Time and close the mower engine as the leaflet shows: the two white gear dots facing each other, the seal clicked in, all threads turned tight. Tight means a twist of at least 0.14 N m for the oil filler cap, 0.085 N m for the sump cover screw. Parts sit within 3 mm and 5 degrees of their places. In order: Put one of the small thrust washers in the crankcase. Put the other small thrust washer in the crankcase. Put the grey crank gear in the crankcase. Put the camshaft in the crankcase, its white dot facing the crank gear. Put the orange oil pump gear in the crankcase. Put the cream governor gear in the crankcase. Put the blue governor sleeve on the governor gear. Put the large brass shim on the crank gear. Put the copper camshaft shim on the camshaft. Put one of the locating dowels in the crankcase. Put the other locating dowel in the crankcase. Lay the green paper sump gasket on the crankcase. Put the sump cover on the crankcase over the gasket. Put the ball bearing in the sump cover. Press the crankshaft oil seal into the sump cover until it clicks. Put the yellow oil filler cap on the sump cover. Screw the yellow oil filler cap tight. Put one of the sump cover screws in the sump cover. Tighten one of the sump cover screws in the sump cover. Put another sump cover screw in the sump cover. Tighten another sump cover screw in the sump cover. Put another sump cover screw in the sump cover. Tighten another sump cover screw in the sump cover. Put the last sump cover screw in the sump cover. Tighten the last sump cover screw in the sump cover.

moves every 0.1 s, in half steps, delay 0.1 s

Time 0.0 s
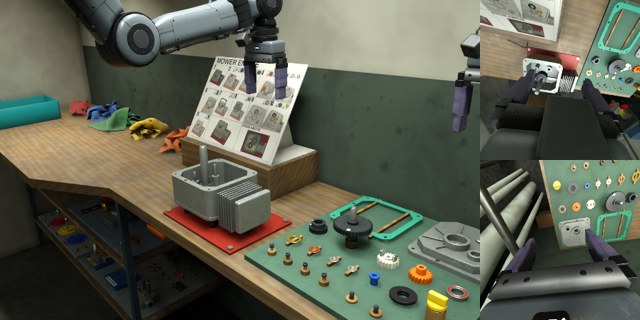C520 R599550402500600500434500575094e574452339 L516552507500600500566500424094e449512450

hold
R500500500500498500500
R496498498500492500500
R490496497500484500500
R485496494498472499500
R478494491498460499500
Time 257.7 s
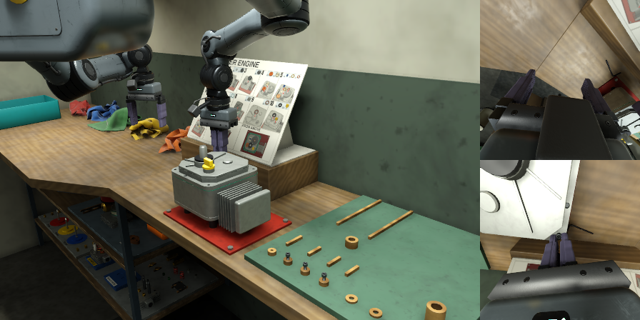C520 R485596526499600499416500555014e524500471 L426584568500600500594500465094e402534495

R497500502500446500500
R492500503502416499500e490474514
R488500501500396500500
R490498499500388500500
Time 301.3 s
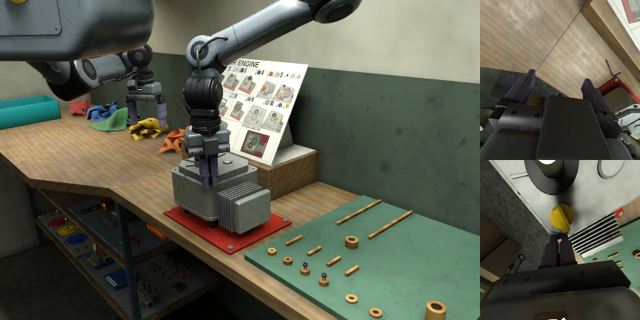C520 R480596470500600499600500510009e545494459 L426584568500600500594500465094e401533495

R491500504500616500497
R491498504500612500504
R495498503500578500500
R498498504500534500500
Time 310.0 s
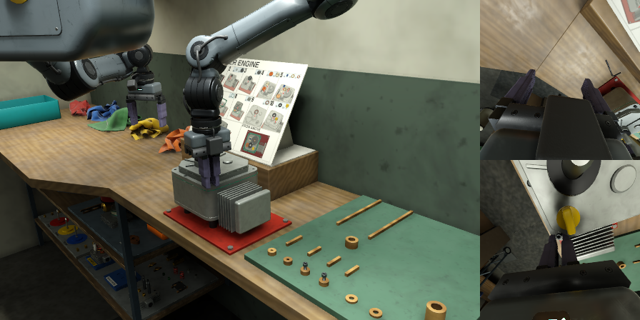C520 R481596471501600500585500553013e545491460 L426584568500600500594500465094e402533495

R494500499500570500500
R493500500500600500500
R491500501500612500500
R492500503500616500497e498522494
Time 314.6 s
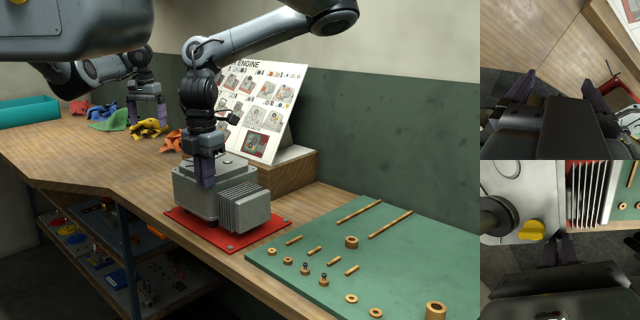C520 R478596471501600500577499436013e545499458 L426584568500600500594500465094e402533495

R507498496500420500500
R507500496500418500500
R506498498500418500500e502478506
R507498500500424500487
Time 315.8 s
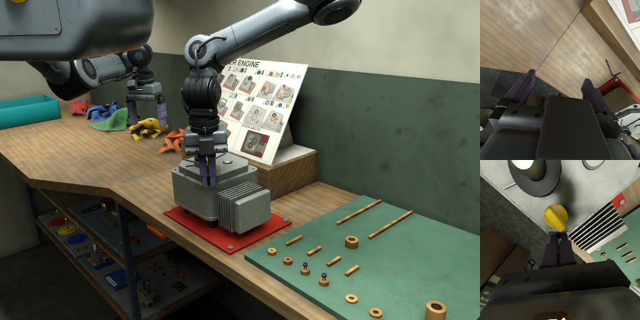C520 R480596470501600500600499502008e545495459 L426584568500600500594500465094e401533495

R496500501500558500500
R497500502500558500500
R497500502500554500500e500504500
R498500501500534500500
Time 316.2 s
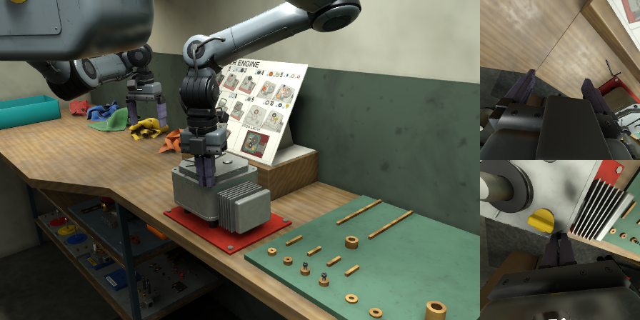C520 R479596470500600500592500461008e545497458 L426584568500600500594500465094e402533495

hold
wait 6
R502500499500502500510
R502500499500502500505
hold
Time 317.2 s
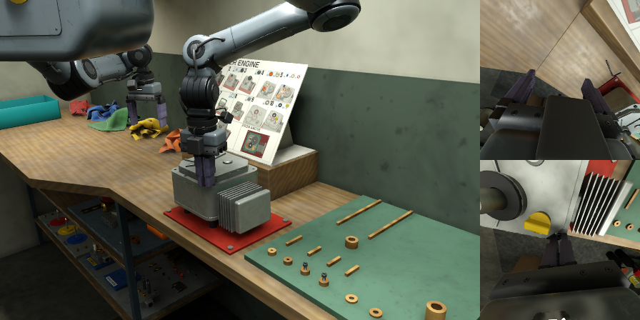C520 R479596471500600500590500456008e545497458 L426584568500600500594500465094e402533495

hold
R502500499500484500500
R502500499500458500500
R503500498500456500487
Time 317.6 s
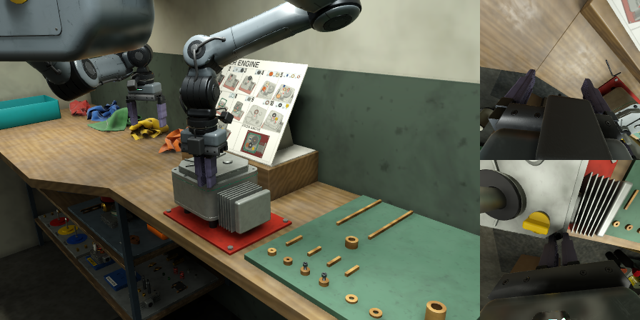C520 R479596470500600500594500465013e545497458 L426584568500600500594500465094e402533495

R502500499500476500500
hold
hold
hold
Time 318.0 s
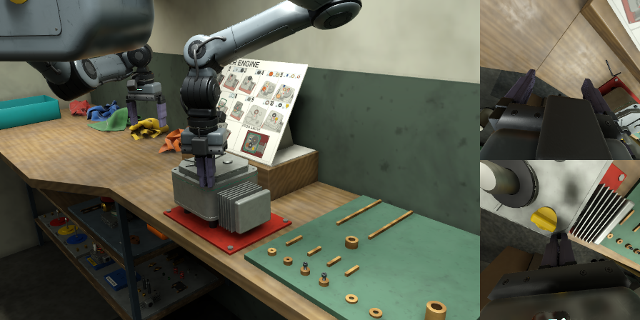C520 R479596470500600500598500480008e545496458 L426584568500600500594500465094e402533495

hold
R500500500500520500500
R498500501500540500500
R498500501500548500500
R498500501500548500500
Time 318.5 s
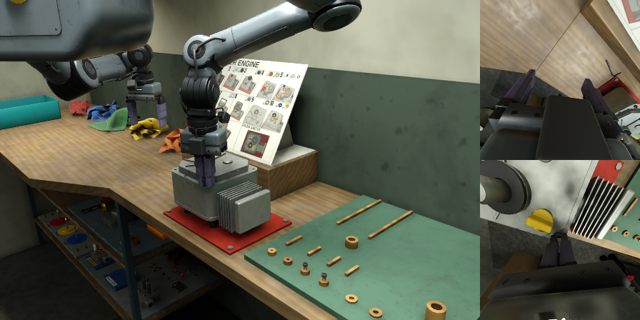C520 R479596470500600500591500458008e545498458 L426584568500600500594500465094e402533495

R498500501500548500500
R498500501499546498500
R501500502499530498500
hold
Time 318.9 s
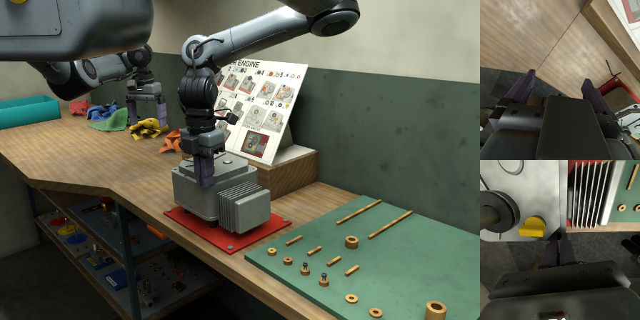C520 R478596471500600500575499433008e545500457 L426584568500600500594500465094e402533495

hold
R503500501500500500510
R503500501500500500505
hold
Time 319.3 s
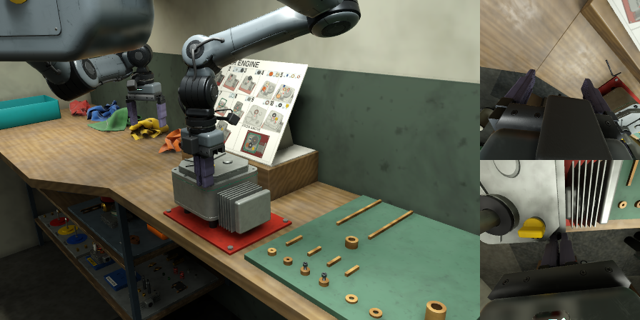C520 R478596471500600500574500433009e545500457 L426584568500600500594500465094e402533495

hold
hold
hold
hold
hold
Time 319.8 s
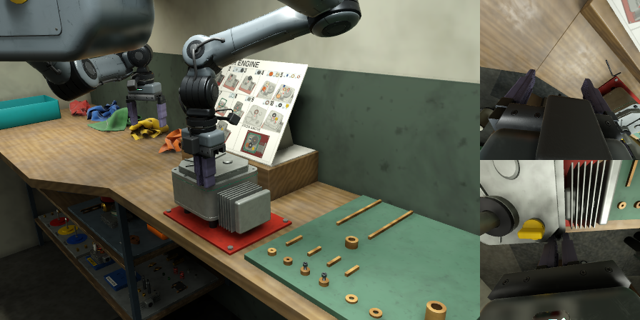C520 R478596471500600500574500433013e545500457 L426584568500600500594500465094e402533495

R499472498e497462517
R501448497e500438522
R512452492502502499500e511442509
R527474475500504500509e519456492
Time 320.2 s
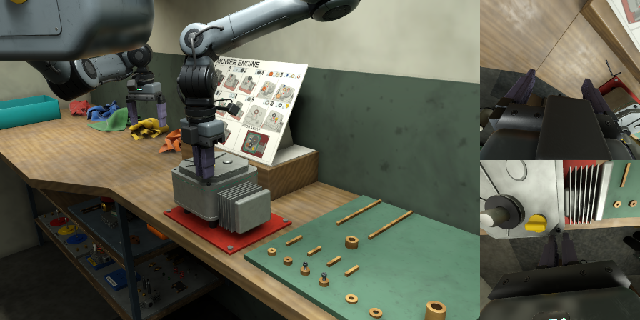C520 R479588470500600500574500432013e546490460 L426584568500600500594500465094e402533495

R547500452500506500500e542478465
R567522435500510500500e564502433
R580534422498512501500
R584540417500512500500
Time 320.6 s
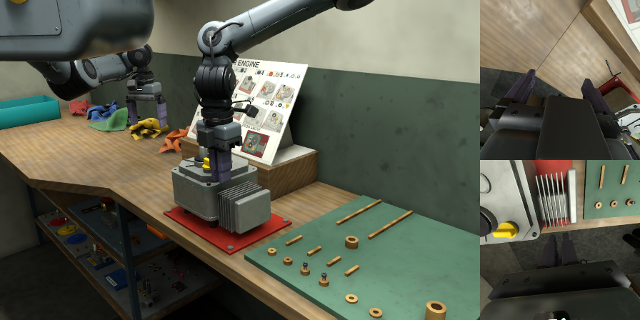C520 R493591457500600500569500427022e558489446 L426584568500600500594500465094e402533495

R584542417500512500500
R584542417500512500500e563516347
R584540417500512500500e549512332
R586542416500512500500e532500332
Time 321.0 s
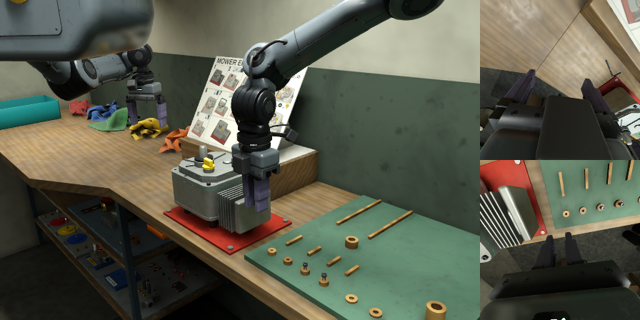C520 R511600438500600500562500421022e572492414 L426584568500600500594500465094e402533495

R583546423500510500500
R576550430500510500500
R548554453e498500436
R523552477502502499500
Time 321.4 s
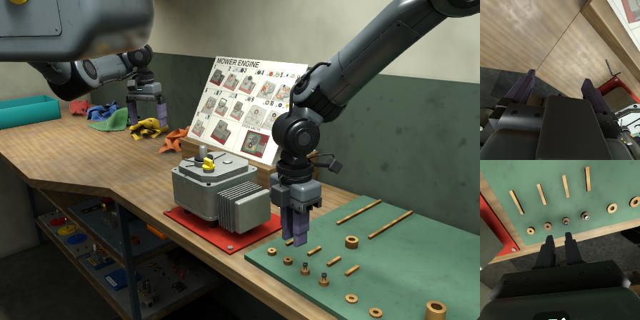C520 R527611423500600500556500417022e573490390 L426584568500600500594500465094e402533495

R506532494
R501510502
hold
R500500500
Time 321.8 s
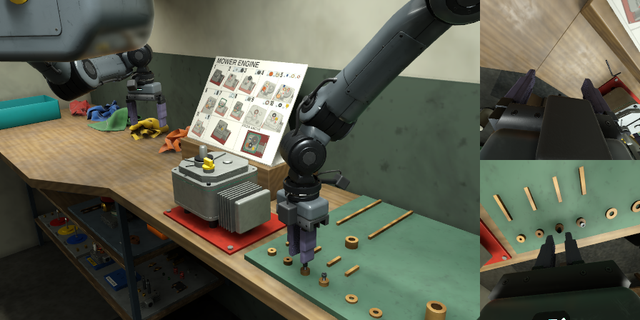C520 R528615423500600500556500417022e573492390 L426584568500600500594500465094e402533495

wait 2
R500516500498502501500
R499530498
R500528500
R500518500
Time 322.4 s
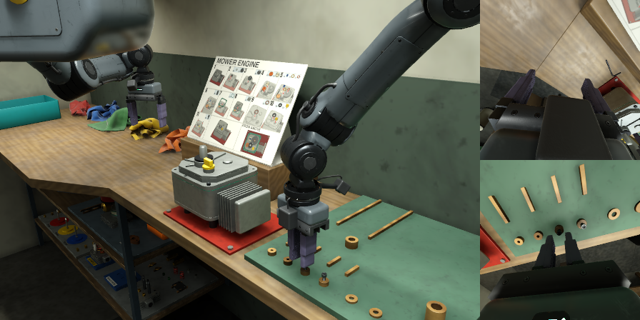C520 R528619423500600500555500417022e572495393 L426584568500600500594500465094e402533495

hold
hold
R500500500500500500484
hold
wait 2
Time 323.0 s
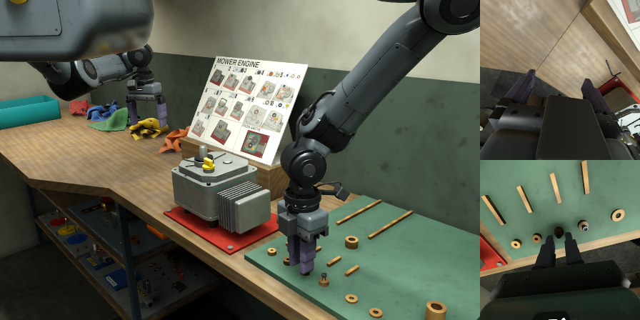C520 R528621423500600499555500417022e572495394 L426584568500600500594500465094e402533495

hold
hold
hold
hold
R500478500
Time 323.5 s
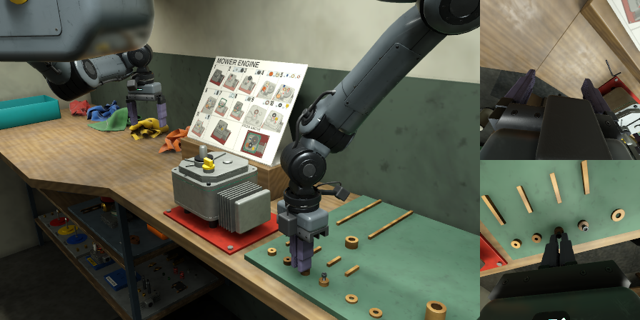C520 R528621423500600499555500417008e572495394 L426584568500600500594500465094e402533495

R500454500
R499430503
R493414507
R475414527500502500500
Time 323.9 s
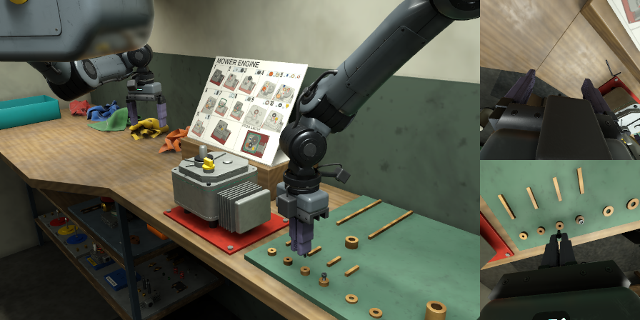C520 R527607423500600500555500417008e573488386 L426584568500600500594500465094e402533495

R453424548500504500500
R433442569500506500500e505516600
R425458579500508500500e493524640
R422466581500508500500e480524650
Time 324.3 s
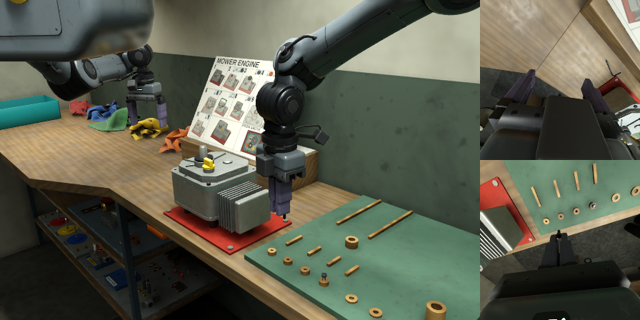C520 R514593437500600500552500414008e573491405 L426584568500600500594500465094e402533495

R419466581500506500500e465516653
R419466581498508501500e452502650
R420466582498508501500e439476649
R422466581500508500500e431458641 Le497506495
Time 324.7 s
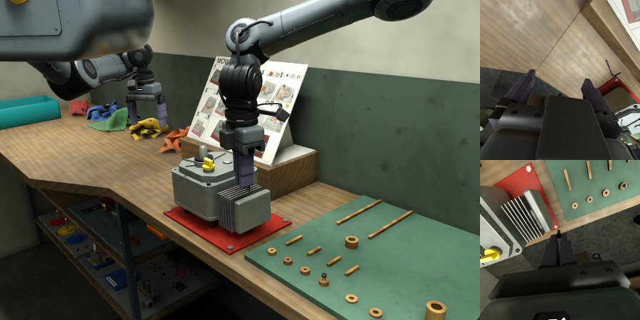C520 R497586455499600500547500412008e563490438 L426584568500600500594500465094e402533495

R422464581500508500500e420446626
R421466580498508501500e420450604
R421466580500506500500e416448590
R421466580500506500500e414450577
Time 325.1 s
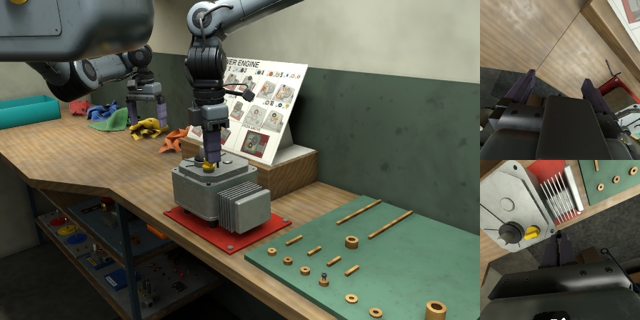C520 R479578473500600500542500409008e545479462 L426584568500600500594500465094e401534495

R422466581500508500500e419466562
R422466581500508500500e424480551
R423470578501506502500e424486541
R431492570501506502500
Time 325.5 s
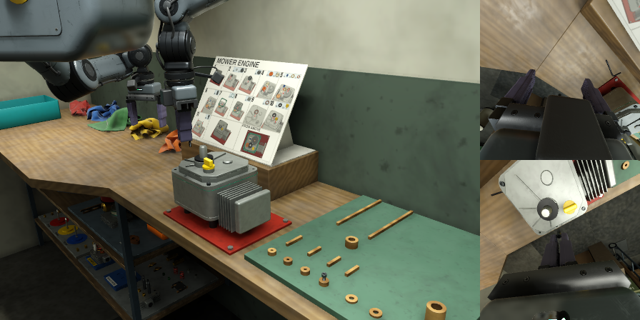C520 R462571490500600500537500407008e527473474 L426584568500600500594500465094e401534495

R444520557
R465556533500502500500
R484582516500502500500
R496578505
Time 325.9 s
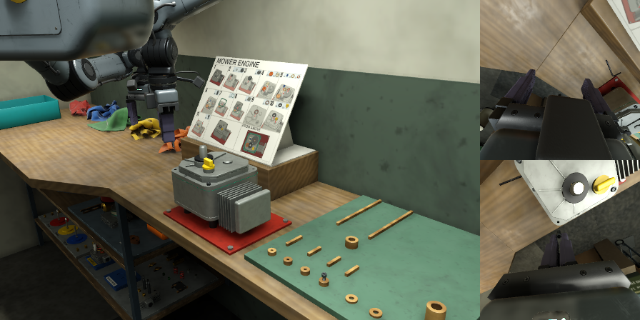C520 R453581499500600499534499406008e516481478 L426584568500600500594500465094e401534495

R501556502
R503530501e502524496
Re505514497
hold
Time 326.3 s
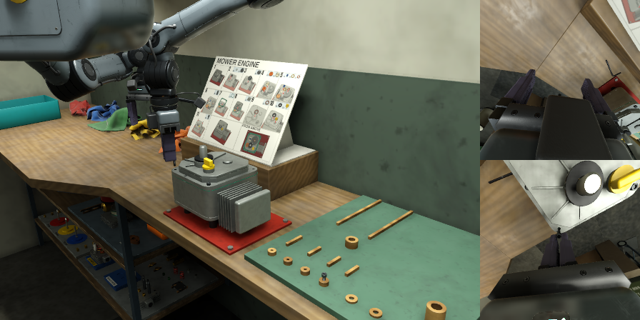C520 R454589499500600500535500406008e515487478 L426584568500600500594500465094e401534495

hold
R500500500
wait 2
R500508500
R500516500
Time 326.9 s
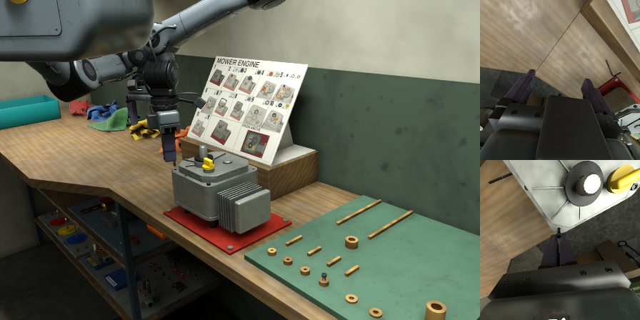C520 R454590499500600500534500406008e515487478 L426584568500600500594500465094e402534495

R500520500
R500520500
R500518500
R500514500
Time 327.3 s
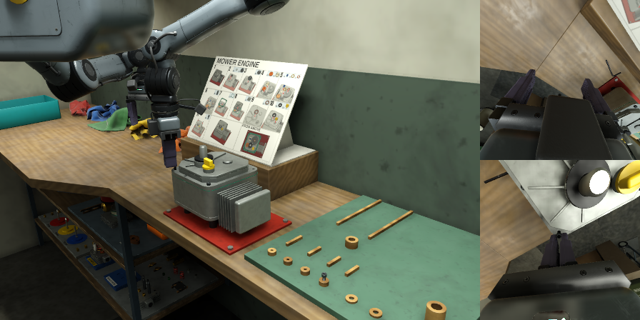C520 R454594499500600500534500406008e515490477 L426584568500600500594500465094e402534495

R499508498
R500504500502502499500
hold
R500502500500500500500
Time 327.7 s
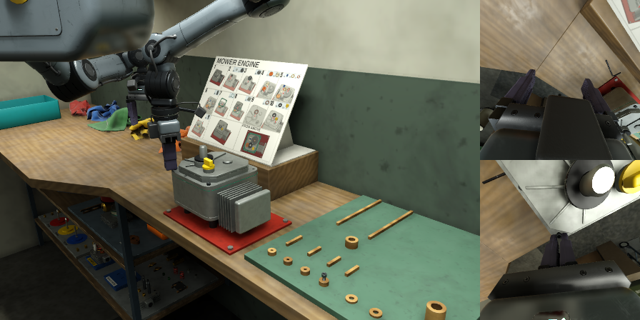C520 R454595499500600500534500406008e514491477 L426584568500600500594500465094e401534495

hold
R500502500500506500500
R498502504500540500500
R497502507500576500500
R498502508500592500500
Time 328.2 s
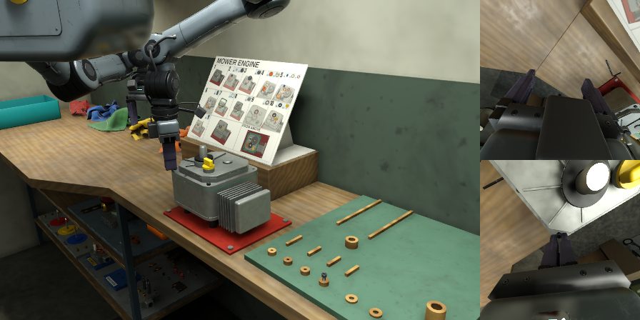C520 R454595500500600500514500401008e515494477 L426584568500600500594500465094e401534495

R501502509500594500500e506524491
R503502508501596502500e506524491
R503502508501590502500e505504497
R503502505500556500500e499492503
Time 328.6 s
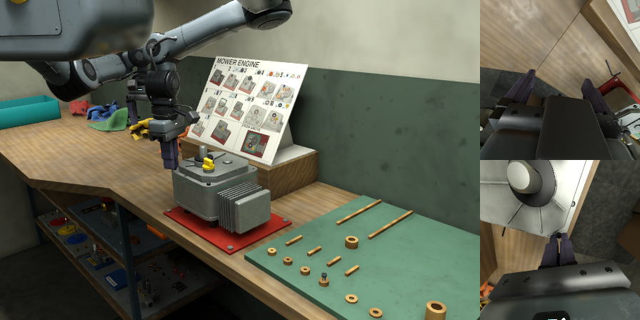C520 R454595501500600500446501416008e515497475 L426584568500600500594500465094e401534495

hold
hold
hold
R500502500501500502504
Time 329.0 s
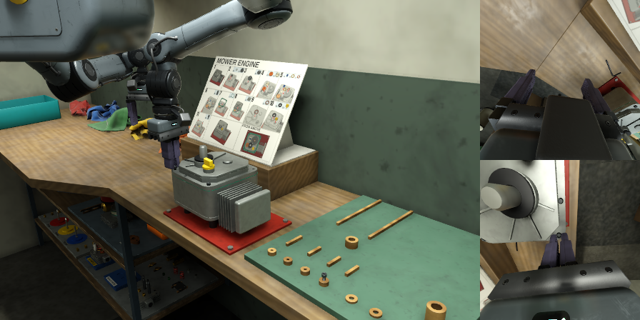C520 R454595502501600500433500426008e515496476 L426584568500600500594500465094e402534495

hold
R500502500500492500500
R498502497500460500500
R497504495500424500500
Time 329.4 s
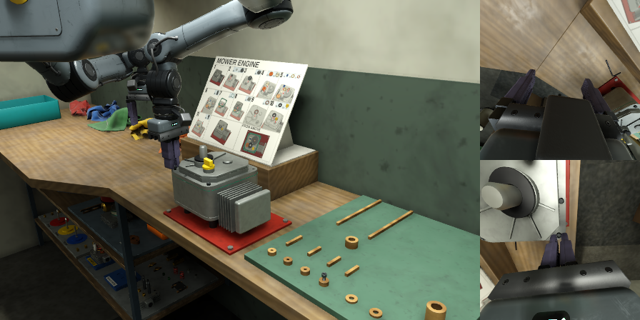C520 R454595501500600500443500418012e515496476 L426584568500600500594500465094e402534495

R497502492500400500500e492468510
R499502491500388500500e489460512
R501502490500384500500e486462512
R502502489500390500494
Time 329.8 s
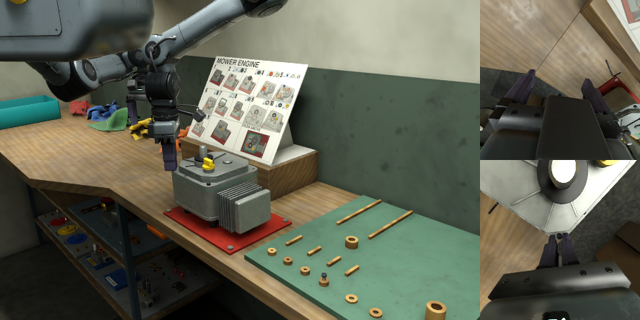C520 R454596500500600500521500402012e513488478 L426584568500600500594500465094e401534495

R503500493500422500500
R501500497498466501500
R499500503501524502500
R497500507501572502500
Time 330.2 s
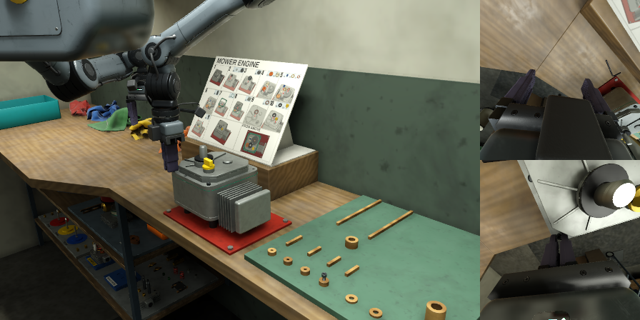C520 R454596499500600500545500411009e513487479 L426584568500600500594500465094e401534495

R498500508500598500500e507530493
R499500510500612500497
R502500511500616500500
R504500509498610501504e509532489
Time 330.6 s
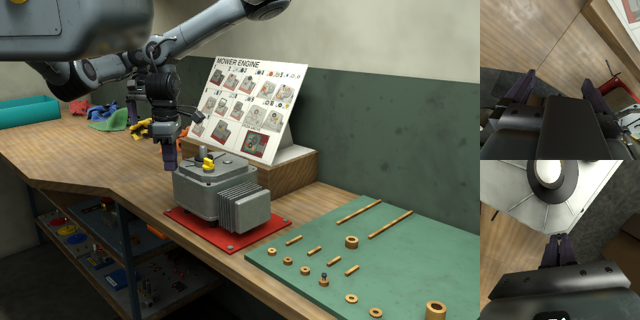C520 R454596501500600501467501406008e515494476 L426584568500600500594500465094e401534495

R504500507498578501500e507518493
R502500503500534500500
R499500498500478500500
R497500495500428500500
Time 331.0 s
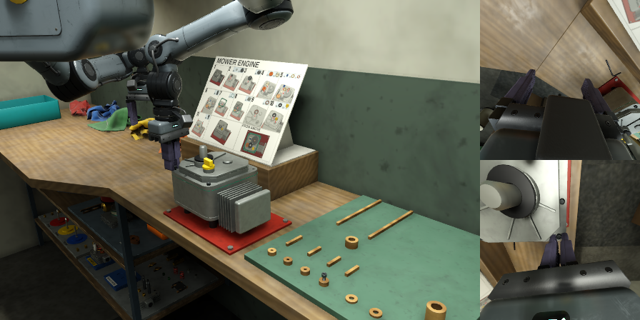C520 R454596502500600500443500418012e515496476 L426584568500600500594500465094e401534495

R497498492500400500500
R498500489500388500500e491462511
R501500490500384500500e491458511
R502500492500388500494e488462511
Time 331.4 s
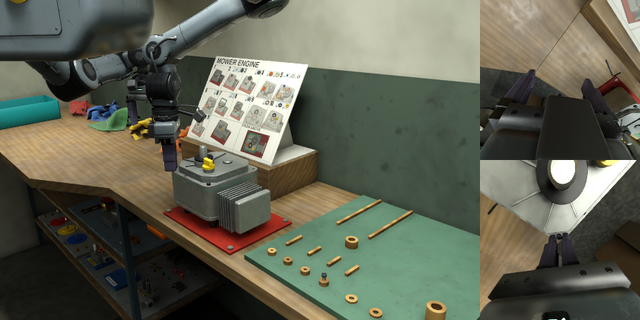C520 R454596500500600500520500402012e513489478 L426584568500600500594500465094e401534495

R503500493500422500500
R499500496500466500500
R498500501500524500500
R497500507500572500500
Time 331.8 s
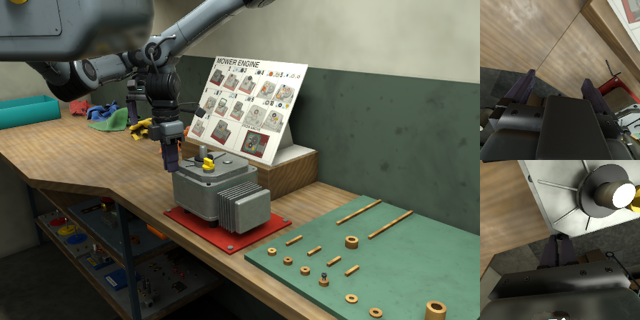C520 R454596499500600500545500411009e512487479 L426584568500600500594500465094e402534495

R498500508501598502500e513528491
R499500510501612502500
R502500511500616500497
R504500509500610500504
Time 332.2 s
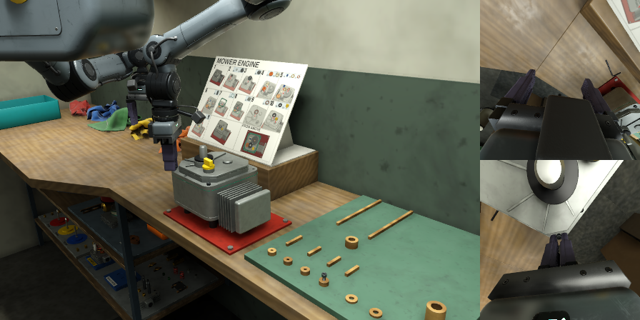C520 R454596501500600501467500406009e515494476 L426584568500600500594500465094e401534495

R504500507500578500500
R502500503500534500500
R499500498500476500500e496488505
R497500495500428500500
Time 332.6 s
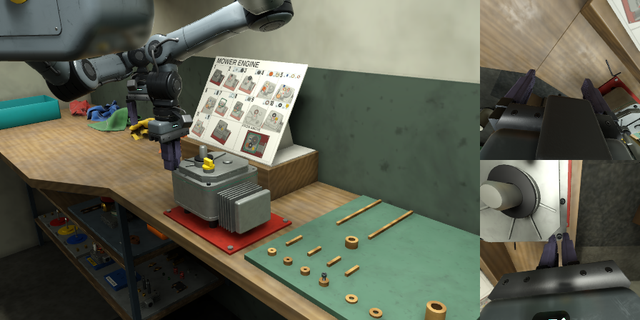C520 R454596502500600501443501418013e515496476 L426584568500600500594500465094e401534495

R497498492500400500500
R498500489500388500500e491462511
R501500490500384500500e489458512
R502500492500390500494e488462511
